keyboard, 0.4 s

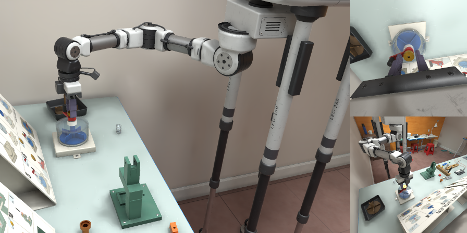R -310 604 1082, -1 100 -1, 48 0 -87, 34. Base. Camera 743, 4 48 88, 100 -8 0

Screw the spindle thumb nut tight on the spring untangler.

> x34
